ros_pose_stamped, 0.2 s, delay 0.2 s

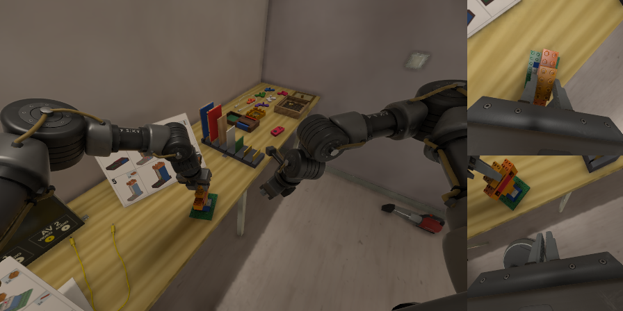R 478 -184 202, 35 24 -91, 55 -83 0, 6. L 590 35 127, 22 -12 -97, -32 -95 4, 30. Base. Camera 132 -15 700, 73 -13 -67, -18 -98 0
right_pose: {position: {x: 0.4780, y: -0.1844, z: 0.2024}, orientation: {x: -0.935, y: -0.282, z: -0.205, w: 0.064}}
right_gripper: {position: 0.0062}
left_pose: {position: {x: 0.5902, y: 0.0346, z: 0.1267}, orientation: {x: 0.980, y: -0.157, z: 0.119, w: 0.042}}
left_gripper: {position: 0.0301}
base: {forward: 0.0000, left: 0.0000, turn_left: 0.000}

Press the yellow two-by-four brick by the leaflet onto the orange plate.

right_pose: {position: {x: 0.4782, y: -0.1843, z: 0.2024}, orientation: {x: -0.935, y: -0.282, z: -0.205, w: 0.064}}
right_gripper: {position: 0.0081}
left_pose: {position: {x: 0.5886, y: 0.0358, z: 0.1103}, orientation: {x: 0.980, y: -0.159, z: 0.116, w: 0.017}}
left_gripper: {position: 0.0002}
